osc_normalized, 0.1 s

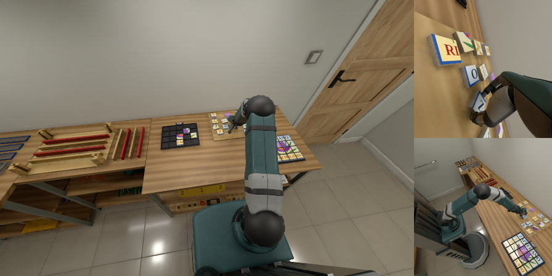R 723 -148 26, 15 -42 -89, 95 32 1, 24, tips 15 19 124, 15 73 125, 7 43 70. Base. Head -8 51. Camera 15 162 796, 62 -9 -78, -14 -99 0

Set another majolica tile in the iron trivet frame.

[0.001, -0.002, 0.003, 0.146, 0.014, -0.170, 0.81, 0.000, 0.000, 0.000, 0.000, 0.000, 0.000, 0.000, 0.000, -0.007, 0.000, 0.000, 0.000, 0.000, 0.000]
